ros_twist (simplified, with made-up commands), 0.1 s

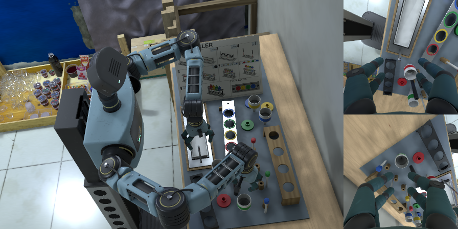R 512 -195 227, 4 7 -100, -91 42 0, 28, tips 19 -22 131, 19 22 131, -19 23 131, -19 -22 131. L 340 27 197, 0 1 -100, 93 36 1, 70, tips 18 43 131, 19 -43 131, -19 -43 131, -19 43 131. Base. Camera 432 -915 1601, -12 61 -79, 99 1 -14

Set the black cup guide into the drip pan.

right_twist: {linear: {x: -0.024, y: -0.120, z: 0.024}, angular: {x: -0.13, y: 0.04, z: -0.01}}
right_gripper: {position: 0.028}
right_thumb: {thumb_x: 0.000, thumb_y: 0.000, thumb_z: 0.000}
right_index: {index_x: 0.000, index_y: 0.000, index_z: 0.000}
right_middle: {middle_x: 0.000, middle_y: 0.000, middle_z: 0.000}
right_ring: {ring_x: 0.000, ring_y: 0.000, ring_z: 0.000}
left_twist: {linear: {x: -0.016, y: -0.234, z: -0.042}, angular: {x: 0.02, y: 0.01, z: -0.21}}
left_gripper: {position: 0.070}
left_thumb: {thumb_x: 0.000, thumb_y: 0.000, thumb_z: 0.000}
left_index: {index_x: 0.000, index_y: 0.000, index_z: 0.000}
left_middle: {middle_x: 0.000, middle_y: 0.000, middle_z: 0.000}
left_ring: {ring_x: 0.000, ring_y: 0.000, ring_z: 0.000}
cmd_vel: {linear: {x: 0.000, y: 0.000}, angular: {z: 0.00}}
